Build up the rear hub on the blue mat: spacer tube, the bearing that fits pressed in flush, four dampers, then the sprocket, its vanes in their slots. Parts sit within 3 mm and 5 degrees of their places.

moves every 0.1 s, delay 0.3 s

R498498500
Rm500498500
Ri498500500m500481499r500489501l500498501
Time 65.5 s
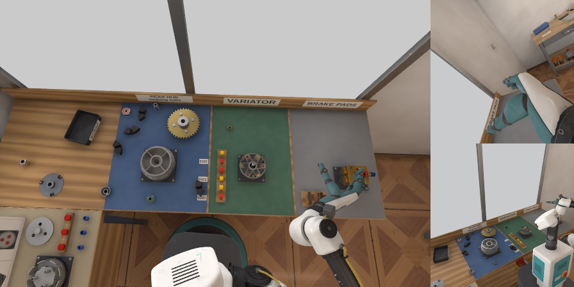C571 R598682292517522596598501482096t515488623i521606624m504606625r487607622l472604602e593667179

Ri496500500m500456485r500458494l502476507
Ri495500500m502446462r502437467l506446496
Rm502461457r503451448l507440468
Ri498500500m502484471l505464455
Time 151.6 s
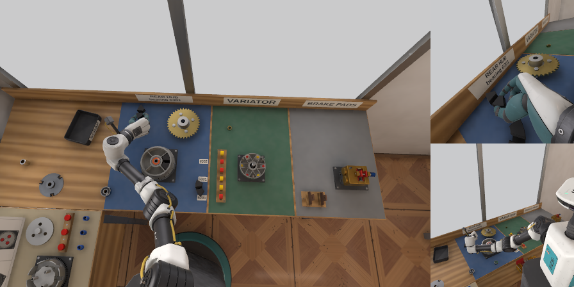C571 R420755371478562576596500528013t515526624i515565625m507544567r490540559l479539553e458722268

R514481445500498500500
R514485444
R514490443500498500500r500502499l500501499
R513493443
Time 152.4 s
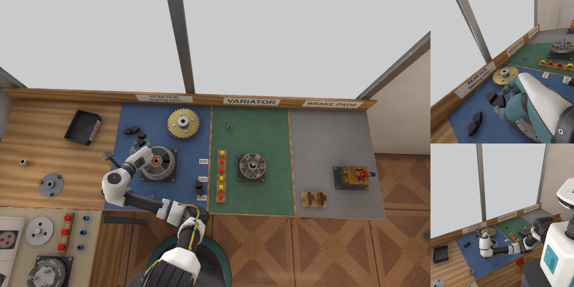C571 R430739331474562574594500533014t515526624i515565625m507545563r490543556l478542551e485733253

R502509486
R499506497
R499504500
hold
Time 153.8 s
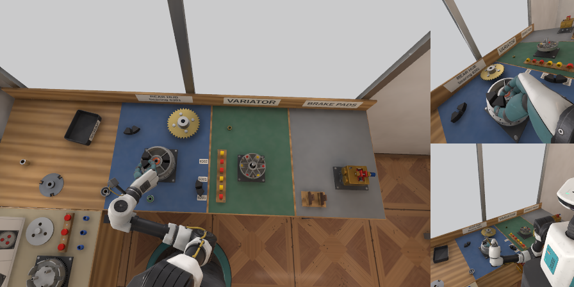C571 R434743312472561574594500535014t515526624i515565625m507545563r490543556l478542550e491738235

R499501500500499500500
R499502500
R499503499
R499504499
R500503499
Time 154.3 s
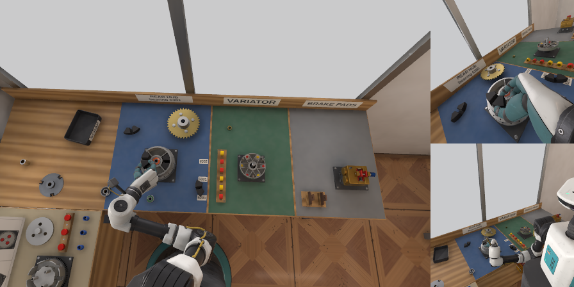C571 R434744313472561574594500535014t515526624i515565625m507545563r490543556l478542550e491738235

R500501499
hold
hold
R499500499t501509498i501492498
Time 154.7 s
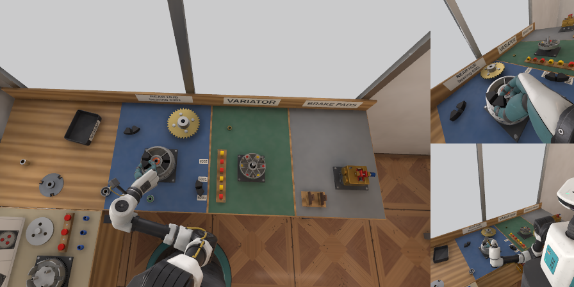C571 R434745313472561574593500536014t515526624i515565625m507545563r490543556l478542550e491738235

R498501499t500503499i500497499
R499499499t500499500i500501500
R499496500t499497500i500503500
R499489500t500495500i500505500
R498484499t500494500i500506500m500499505r500498504l500498504
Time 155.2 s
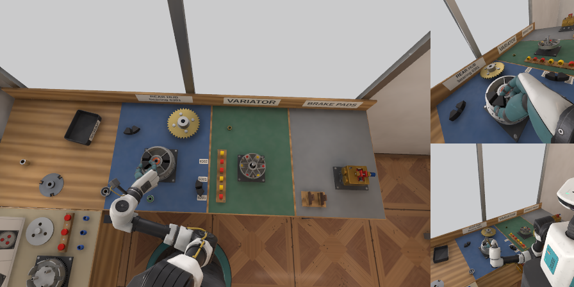C571 R434746313472561574593500536014t515526624i515566625m507545563r490543556l478542550e491738234

R496485497t500497500i500504500m500498507l500499503
R492489495m500498507r500498506l501498505
R486496492t500501500m499500506l501499503
R482503491r500500504l500500503
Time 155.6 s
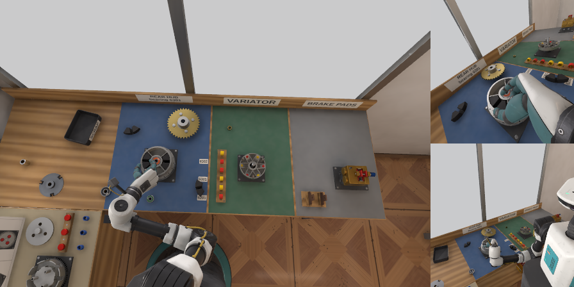C571 R434744313472561574593500536021t515522624i515570625m507545563r490543556l478542551e491738236

R487508494r500500502l500500503
R495509497m500501502r500500502l500500502
R500508499r500500502
R501506500m500500501l501500501
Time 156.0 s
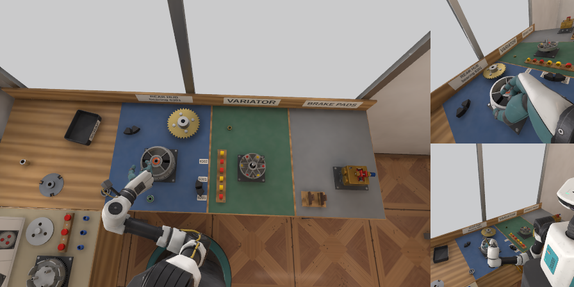C571 R429741310472561574593500536023t515520624i515574625m506543573r490541563l478540556e484740232

R502496500r500499501
R504484501
R508474503
R511470505
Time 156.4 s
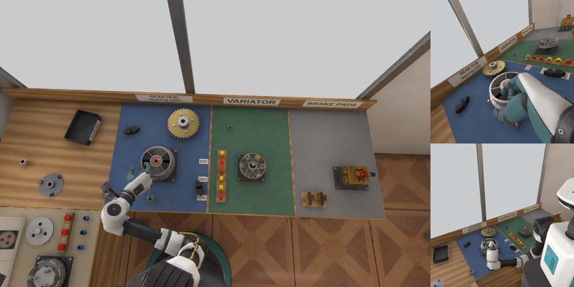C571 R428745310472561574593500536023t515521624i515574625m506544574r490541565l478540559e483740230

R512472505
R510478503
R505487501
hold
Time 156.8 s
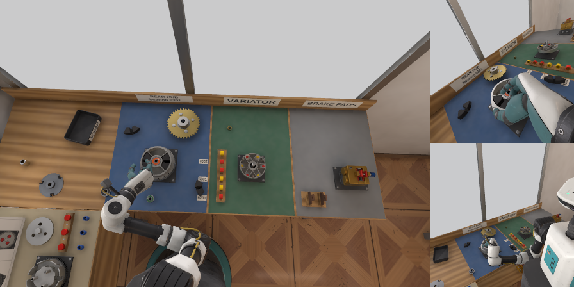C571 R430738311472561574593500536023t515521624i515574625m506543574r490540566l479540559e486739236

hold
hold
B500500499
B500500491
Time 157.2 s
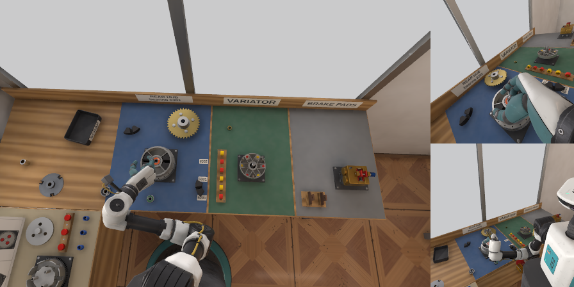C571 R434731312472561574593500536023t515521624i515574625m506543574r490540566l479540559e488737241

B500501477
B499501460
B499501446
B499500436
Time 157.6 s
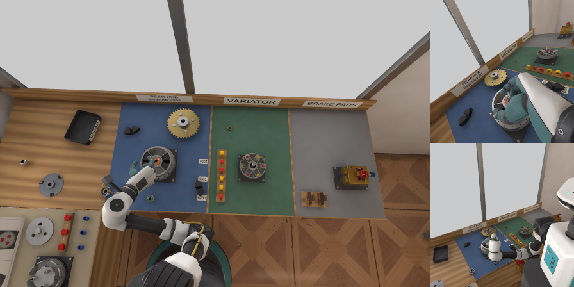C571 R435731313472561574594500535023t515521624i515574625m506543574r490540566l479540559e489737240

B499501431
B499501429
B499501432
B499500440
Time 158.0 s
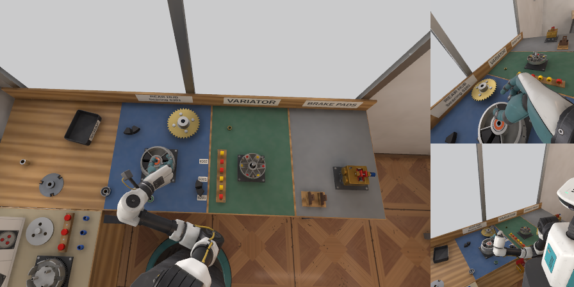C571 R455731314483561577598500521023t515521624i515574625m506543574r490540566l479540559e498737235

B499501453
B500501467
B500500483
hold
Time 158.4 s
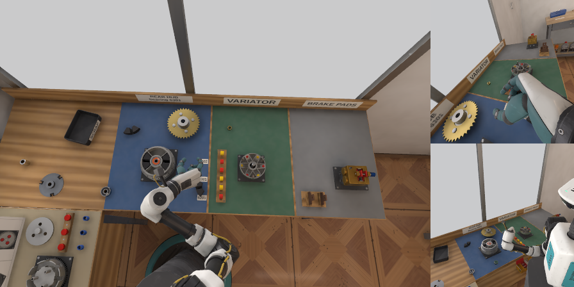C571 R484731312499561579600500501023t515521624i515574625m506543574r490540566l479540559e510737226

hold
hold
hold
hold
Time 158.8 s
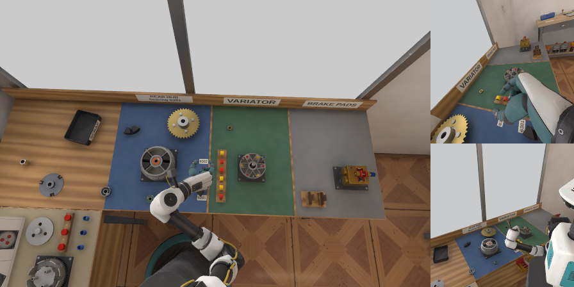C571 R492731310504561579600500495023t515521624i515574625m506543574r490540566l479540559e513737223

R493496503499496500500t500498500i500502500
R488494508499490500500
R482495512498485500500t500498500i500501500
R478500514498482499500
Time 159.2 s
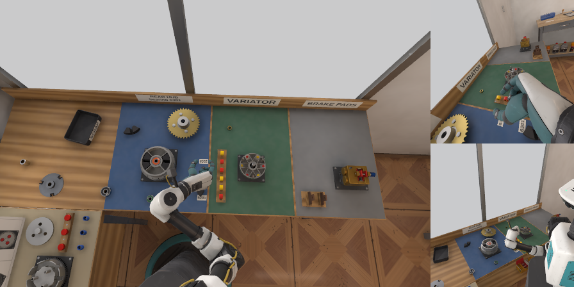C571 R492731310504561579600500495023t515521624i515574625m506543574r490540566l479540559e513737223

R476503516498481499500
R476505516497481499500
R476505516497481500500
R475506516497480500500
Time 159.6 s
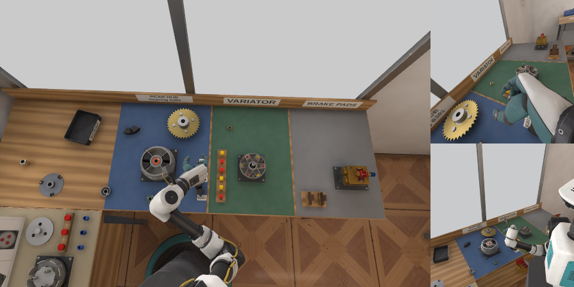C571 R484730316487564576598500517026t515519624i515575625m506543574r490540566l479540559e513737224

R476507516498480499500
R476507517498480498500
R476507517498481498500
R475507517498480499500
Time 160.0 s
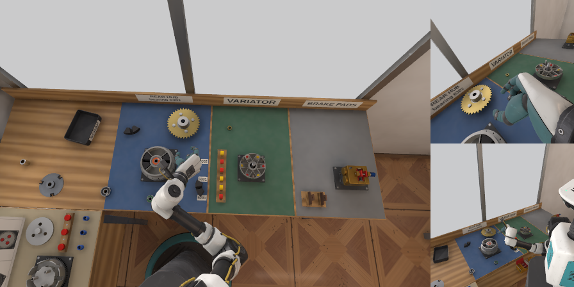C571 R475733322470567568591500540026t515519624i515575625m506543574r490540566l479540559e516735227

R475508517498480499500
R475508517498480498500
R475508517498481498500
R475508517499481498500
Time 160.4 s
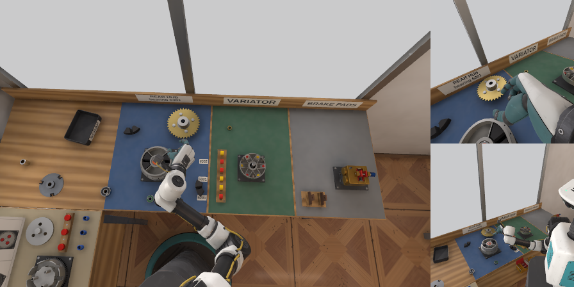C571 R463737330452570553574500567026t515519624i515575625m506543574r490540566l479540559e518733232

R475508517499481497500
R475508517499481497500
R475508518499481497500
R475509518499480498500
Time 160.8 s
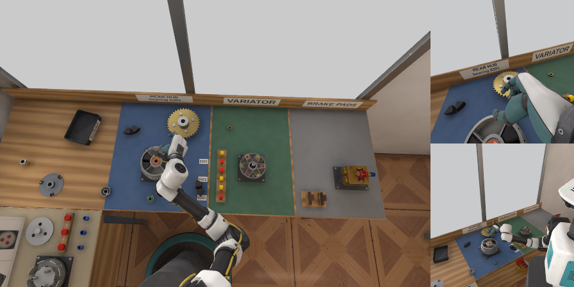C571 R452742337442573536552500585026t515519624i515575625m506543574r490540566l479540559e518731238

R474509518499480497500
R474509518499481497500
R474509517500481497500
R474509517500480497500
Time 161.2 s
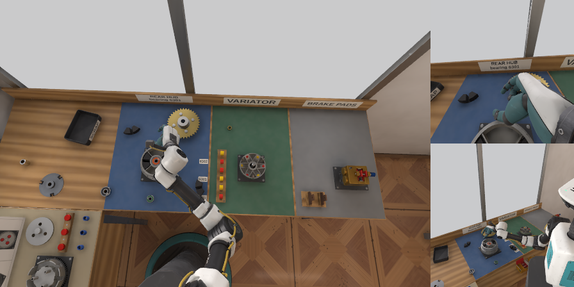C571 R442746344437575517527500596026t515519624i515575625m506543574r490540566l479540559e512729245

R474509517500481497500
R474509517500481497500
R477508515501483497500
R480506512501485498500
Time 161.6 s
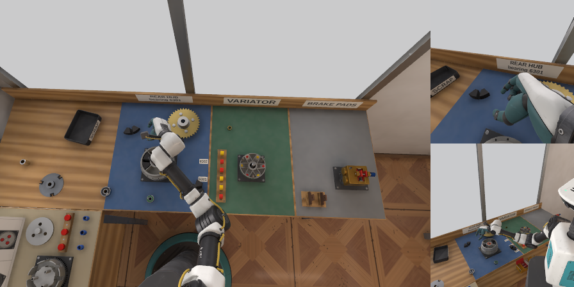C571 R431751351438578499499500600026t515519624i515575625m506543574r490540566l479540559e501726254

R485505508501488498500
R489502506501491498500
R494500502501495499500
hold
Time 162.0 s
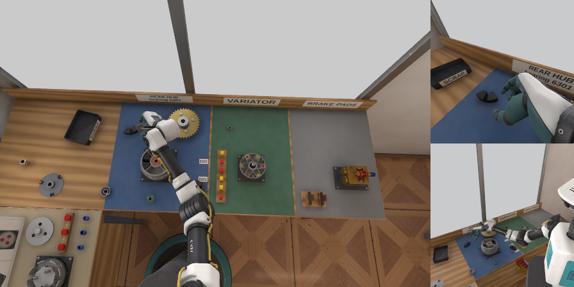C571 R422755357442580485475501597026t515519624i515575625m506543574r490540566l479540559e488718264

hold
hold
R500498499
R498499499
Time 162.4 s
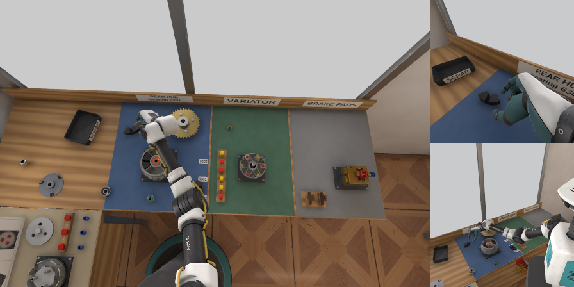C571 R420756358444581482469500595026t515519624i515575625m506543574r490540566l479540559e483714268

R488502498
R478507498
R476510498
R480510498t500505500i500495500
R488508498
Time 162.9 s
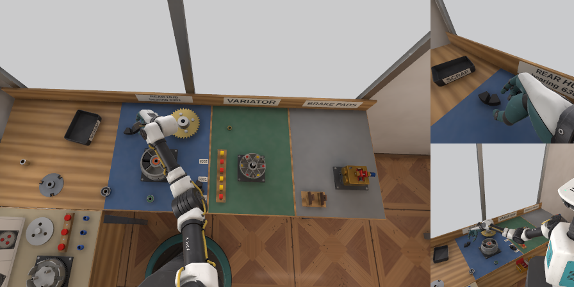C571 R418756358444581482469500595026t515519624i515575625m506543574r490540566l479540559e481713268

R493506498t500505500i500495500
R498504498t500504500i500495500
R499503498t500504500i500495500
Rt500504500i500494500
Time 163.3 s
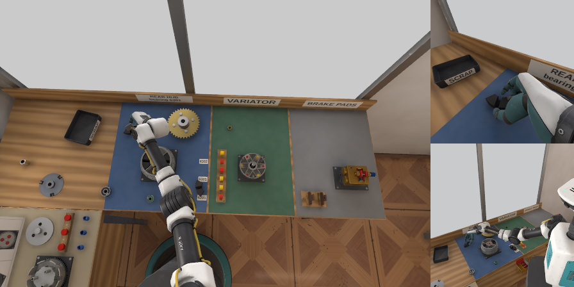C571 R410761358444581482469500595020t515522624i515572626m506543574r490540566l479540559e472710269

Rt500504500i500494500
R500498498t500499500i500494500
Rt500502499i500496499
Rt501508498i501493497m500500498r500501498l500500499
